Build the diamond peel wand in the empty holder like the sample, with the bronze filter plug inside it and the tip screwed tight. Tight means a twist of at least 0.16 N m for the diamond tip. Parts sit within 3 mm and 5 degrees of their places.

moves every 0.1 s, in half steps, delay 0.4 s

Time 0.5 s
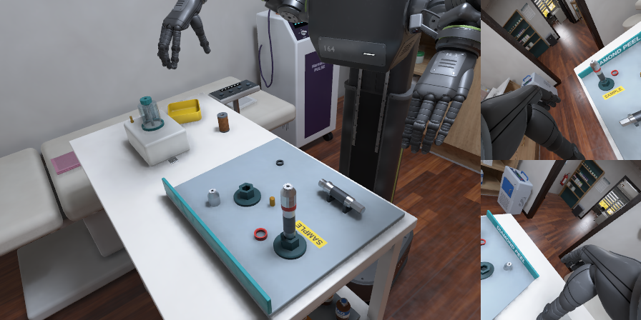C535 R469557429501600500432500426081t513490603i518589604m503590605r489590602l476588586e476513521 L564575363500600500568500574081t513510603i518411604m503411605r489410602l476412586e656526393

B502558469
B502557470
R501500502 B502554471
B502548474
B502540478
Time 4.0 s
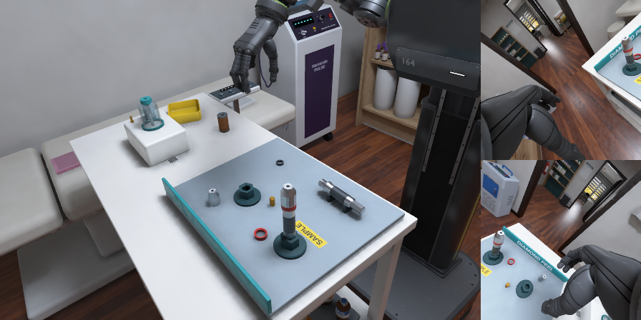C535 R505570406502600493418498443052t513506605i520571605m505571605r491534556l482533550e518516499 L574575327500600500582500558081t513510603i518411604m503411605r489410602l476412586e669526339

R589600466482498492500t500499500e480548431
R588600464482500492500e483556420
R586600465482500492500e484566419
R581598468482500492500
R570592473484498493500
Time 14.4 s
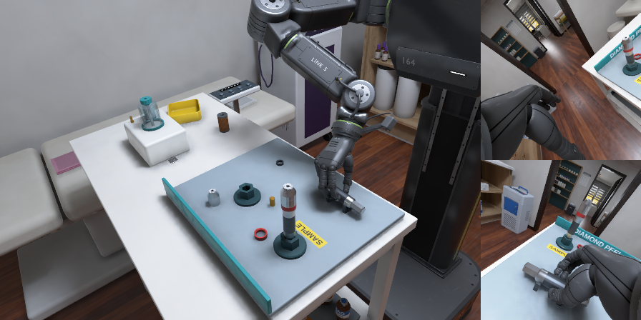C535 R540625387510595471419491443020t513524604i520556604m505557604r492534555l482533549e512550465 L574575327500600500582500558081t513510603i518411604m503411605r489410602l476412586e669526338

Rt502520493r500500498l501501498
R501498502r500500498
R501496502r500500498l500500498
R501494502
R501492502r500500498l500500498
R501490502
hold
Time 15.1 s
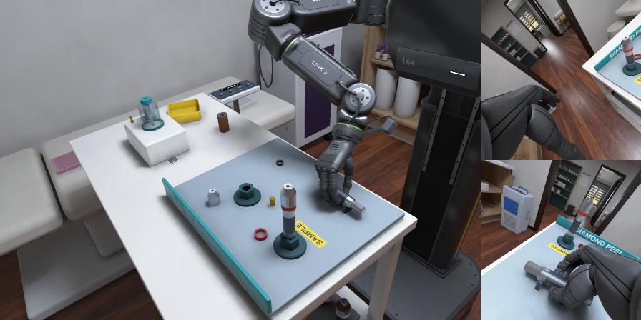C535 R541625387510595471419491443017t513525604i520555605m505555604r492534551l483534546e512551465 L574575327500600500582500558081t513510603i518411604m503411605r489410602l476412586e669526338

R501492502t503520493r500501498l500501499
hold
hold
hold
hold
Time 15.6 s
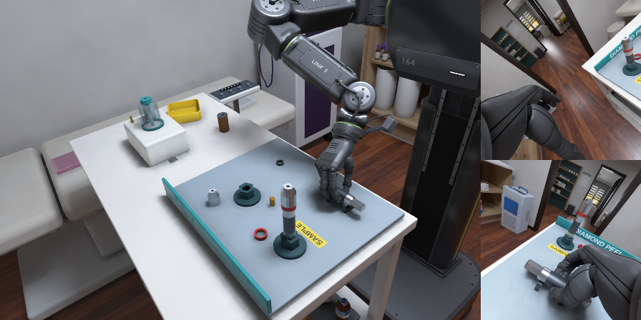C535 R540625387510595471419491443018t512525604i519555605m505555605r492534549l482534544e512551465 L574575327500600500582500558081t513510603i518411604m503411605r489410602l476412586e669526338

Rr499501499l500501499
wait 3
R500494504491500493500
R499494505481500488500
R498492508474500483500
R498492508473500481500e484532556
R498496508479500484500e489522541
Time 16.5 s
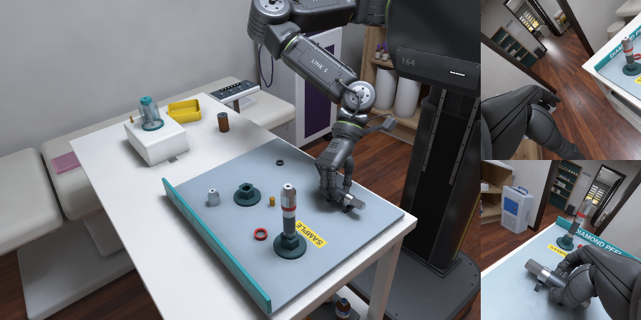C535 R540624387510595471419491443018t512524604i519555605m505555605r491535547l482535542e511551465 L574575327500600500582500558081t513510603i518411604m503411605r489410602l476412586e669526338

hold
hold
hold
hold
hold
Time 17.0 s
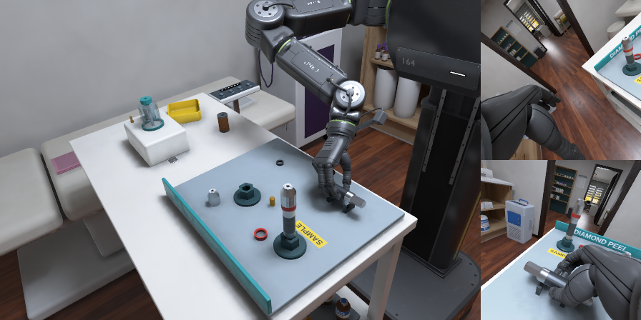C535 R540623388520588457418491444018t513525604i519555605m506555604r491535547l482535542e509556474 L574575327500600500582500558081t513510603i518411604m503411605r489410602l476412586e669526338

hold
R499474503
R499450503
R495424503501498506500e501440509
R487416505505494513500e503424512
R472432507512486528500e507420508
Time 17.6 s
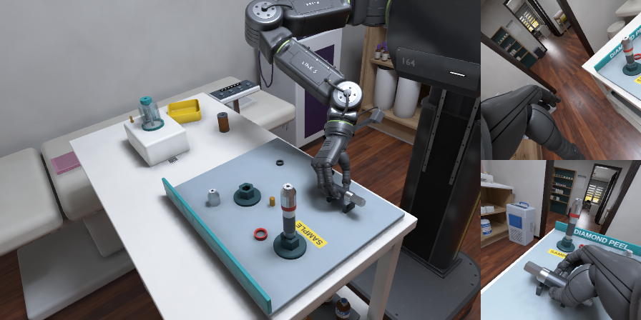C535 R540623388521587456417492444018t513525604i519555605m506555604r491535547l482535542e509555475 L574575327500600500582500558081t513510603i518411604m503411605r489410602l476412586e669526338

R458456511520480542500e512426500
R446476511524474553500e516432491
R440484512527472558500
R438488513528472560500
R439490515528472560500e511462496
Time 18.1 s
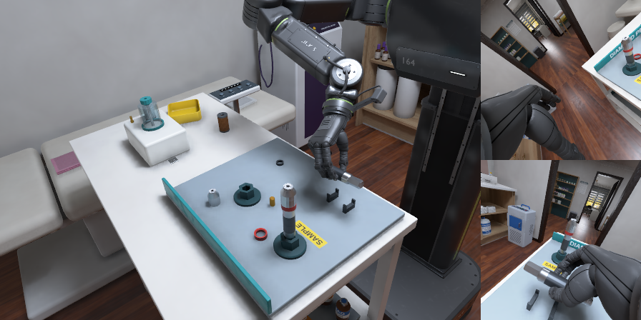C535 R536609389512591461423485439018t513524604i519555605m506555604r491535547l482535542e509542476 L574575327500600500582500558081t513510603i518411604m503411605r489410602l476412586e669526338

R439490515527472561500e503486505
R437492516526472559500e497506511
R437492516527472558500e491518519
R437494516527472558500e489526520
R439494515528472560500e489530520
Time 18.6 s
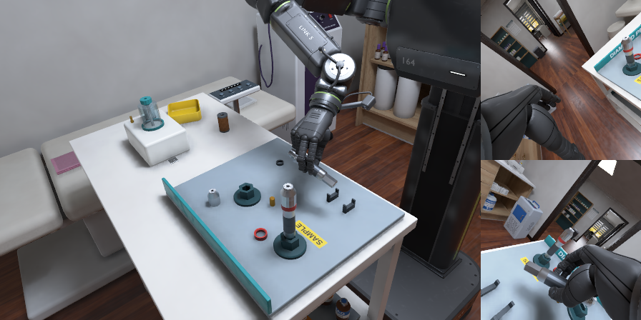C535 R523607391479596479446471421018t513524604i519555605m506555604r491535547l482535542e512533475 L574575327500600500582500558081t513510603i518411604m503411605r489410602l476412586e669526338

R440496517527472561500e487534526
R440496517527470561500e488536530
R438496518527470561500e489538532
R437496519528472560500e490540534
R437498519527472558500e490540538
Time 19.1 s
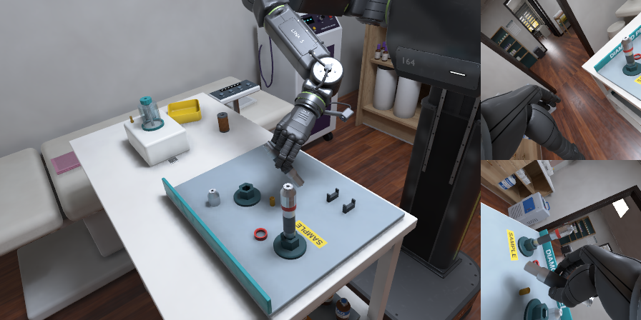C535 R509606394445583489476471407018t513524604i519555605m506555604r491535547l482535542e510537480 L574575327500600500582500558081t513510603i518411604m503411605r489410602l476412586e669526338

R441500518527472558500e493536535
R449506516525474555500e493538532
R466514513520478546500e495546524
R480518509515482537500e497548518
R491516505
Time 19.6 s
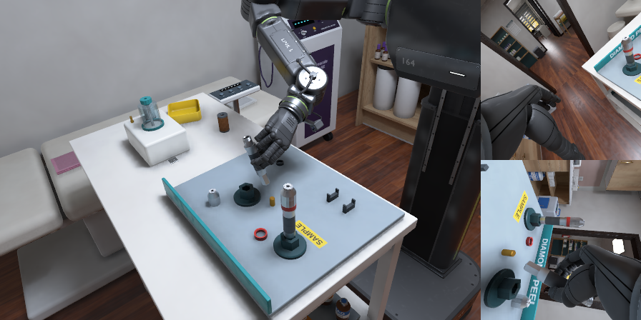C535 R495605397418556488505486401018t513525604i519555605m506555604r491535547l482535542e508545487 L574575327500600500582500558081t513510603i518411604m503411605r489410602l476412586e669526338

R498508504504494511500
hold
hold
hold
hold
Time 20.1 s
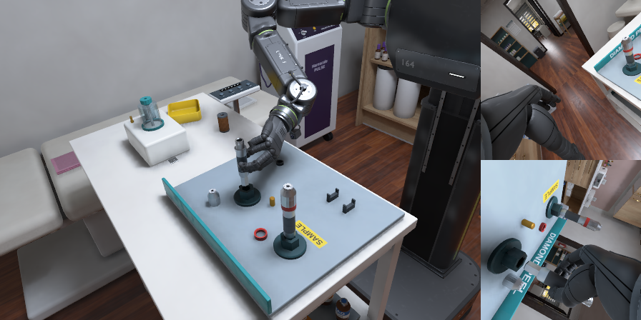C535 R490607398409537483518500402018t513525604i519555605m506555604r491535547l482535542e507552491 L574575327500600500582500558081t513510603i518411604m503411605r489410602l476412586e669527339

hold
hold
R503498501
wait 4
R503500501
R503504501503498501500
R503506501
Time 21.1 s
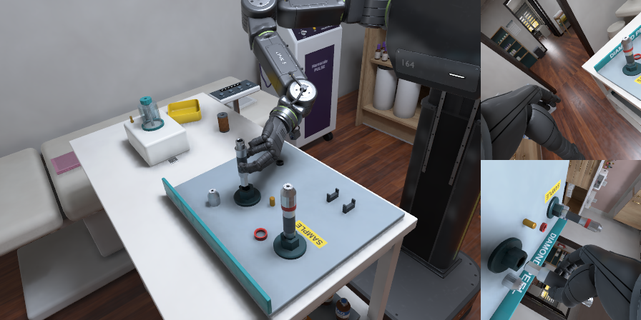C535 R490607398408536483519500402018t513525604i519555605m506555604r491535547l482535542e507552491 L574575327500600500582500558081t513510603i518411604m503411605r489410602l476412586e669527339

R502510503
R502510503
R502512503
R501512502
R501512502
R501512502
R501512502
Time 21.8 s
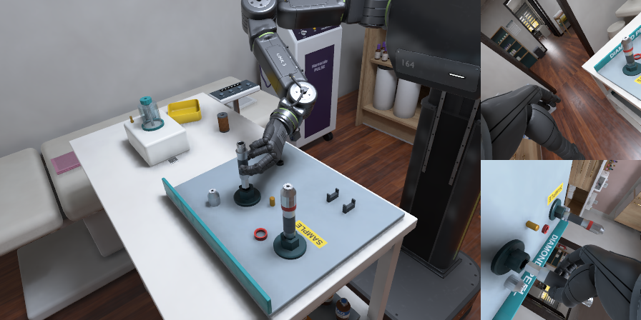C535 R491609398409536482519501402018t513525604i519555605m506555604r491535547l482535542e507553490 L574575327500600500582500558081t513510603i518411604m503411605r489410602l476412586e669527339

R501512502
R501512502
R501512502
R501512502
R502512503
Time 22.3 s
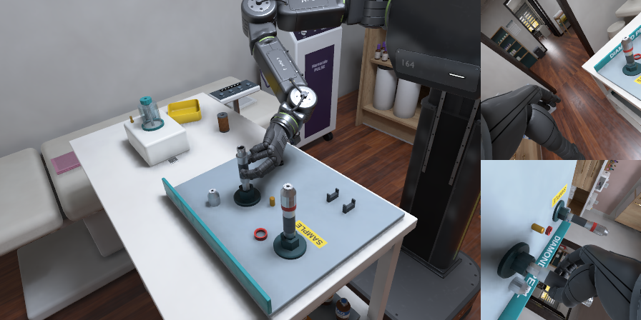C535 R491612398408536482519501402018t513525604i519555605m506555604r491535547l482535542e507555490 L574575327500600500582500558081t513510603i518411604m503411605r489410602l476412586e669527339

R502512503
R501508502
hold
hold
hold
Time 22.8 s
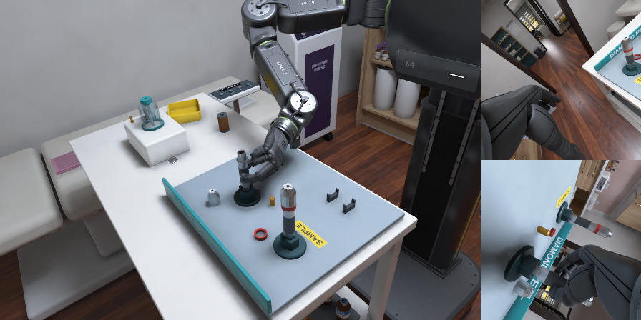C535 R491615398408536482519501402018t513525604i520555605m506555604r491535547l482535542e507557489 L574575327500600500582500558081t513510603i518411604m503411605r489410602l476412586e669527339

R501500502t502515495i500491497m499494498r500501500
R502498503t501505499i500497499m500498499
Rt500499500i500501500m500501500r500499500
R506496503t500499500i499502500r500499500
R525490506t500499500i499502500m500502500
R542484508499502498500t500498500i500502500m500502500e499490494
R548480495496510486500t500494500i500505500m500506500r500500501l500499501e499490479
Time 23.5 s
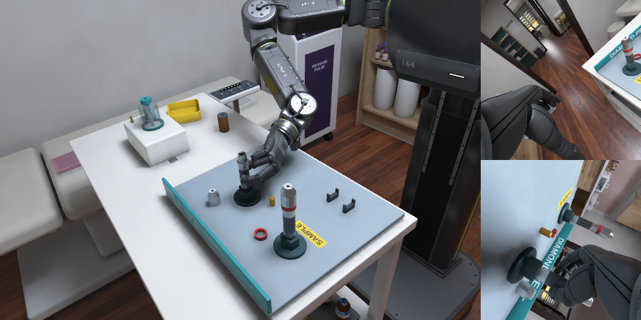C535 R491615398408536482519501402019t513524604i520555605m505555604r491536547l482535542e507557489 L574575327500600500582500558081t513510603i518411604m503411605r489410602l476412586e669526339

R543482479492520470500t500489500i500511500m500511500r500499503l501498502e501492462
R527486459488528456500t500487500i500512500m500512500r500501504l500499503e503498450
R511494447486534448500r500499505l501498504e505502446
R499496440485538444500l500499505e508504442
R496498438484540442500r500500502e509506444
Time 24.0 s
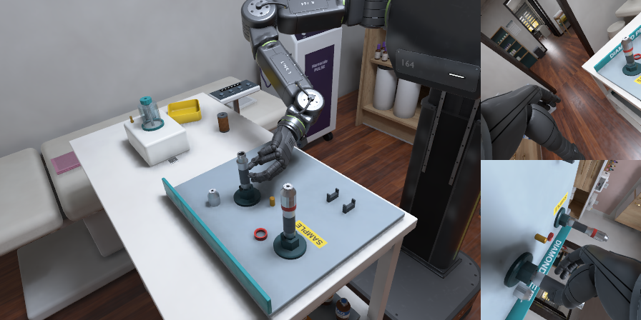C535 R497613398410540484517499401029t512519604i519560605m505560605r491535547l482535543e507556487 L574575327500600500582500558081t513510603i518411604m503411605r489410602l476412586e669526339

R493498437483540440500r500500502e510506443
R493500437482540441500l500500501
R491500438482538441500r500500502
R491500438482538441500
R489500439483538440500
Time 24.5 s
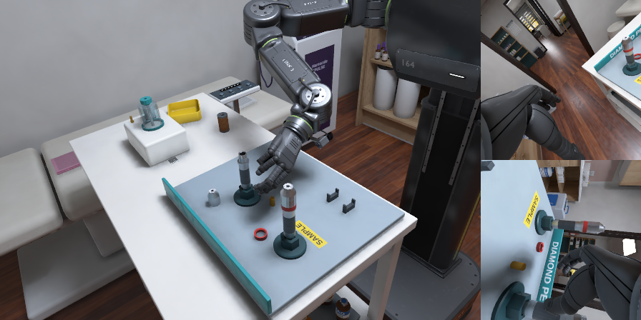C535 R499613387428569500489489401050t512508604i519571605m505571605r492534553l482533549e509557475 L574575327500600500582500558081t513510603i518411604m503411605r489410602l476412586e669527339

R489504442483538440500
R490512452483538443500
R491522466484538445500
R492526482485532455500
R494526494489524465500
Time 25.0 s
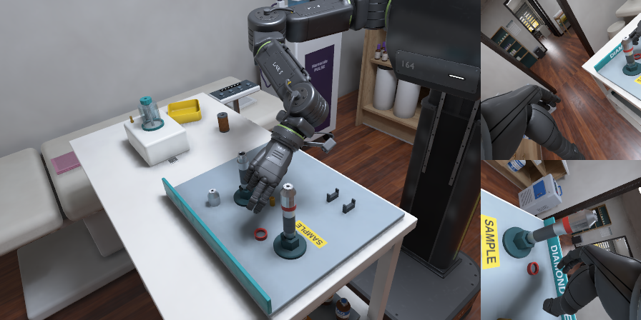C535 R498615374463593506458489410051t512507604i519571605m505571605r492534555l482533550e512560465 L574575327500600500582500558081t513510603i518411604m503411605r489410602l476412586e669527339

R498518501492514479500
hold
hold
hold
hold
